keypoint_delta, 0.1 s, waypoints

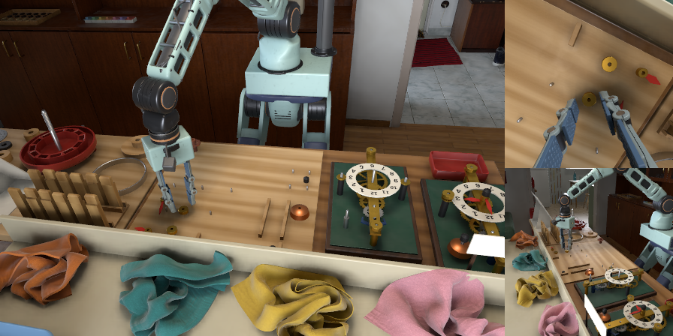R -212 626 700, 1 100 0, -88 0 -48, 38. Base. Camera 681, -4 61 79, 100 6 0

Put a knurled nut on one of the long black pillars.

R500516502500501498500501500 B500500500
